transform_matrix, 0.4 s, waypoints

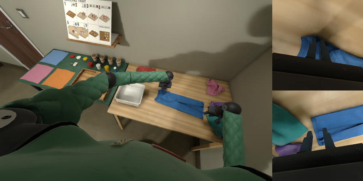R 548 -466 882, 19 9 -98, 13 98 12, 28. L 759 -112 801, 0 0 -100, 8 -100 0, 10. Base. Camera 131 11 1679, 53 13 -84, 23 -97 0
right matrix: -0.972 0.135 0.192 0.548 0.155 0.984 0.094 -0.466 -0.176 0.121 -0.977 0.882; gripper: 0.028
left matrix: 0.997 0.083 -0.001 0.759 0.083 -0.997 0.002 -0.112 -0.001 -0.002 -1.000 0.801; gripper: 0.010
base: 0.000 0.000 0.000

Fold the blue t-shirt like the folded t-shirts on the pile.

left matrix: 0.996 0.091 -0.014 0.761 0.091 -0.996 0.009 -0.112 -0.013 -0.010 -1.000 0.828; gripper: 0.017
